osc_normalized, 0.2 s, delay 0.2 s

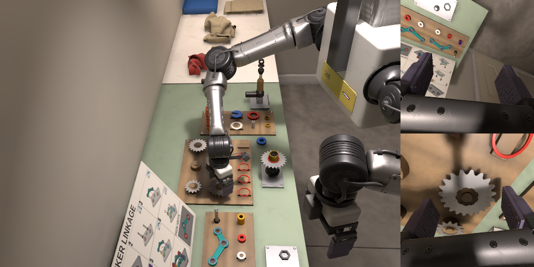R 469 -12 45, 0 -1 -100, -30 95 -1, 94. L 371 499 433, 0 0 -100, 0 100 0, 94. Base. Camera 651 876 1040, -11 -76 -64, -98 19 -6

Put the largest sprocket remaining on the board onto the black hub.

[0.002, 0.000, -0.019, 0.000, 0.000, 0.000, -1.00, 0.000, 0.000, 0.000, 0.000, 0.000, 0.000, -1.00, 0.000, 0.000, 0.000]
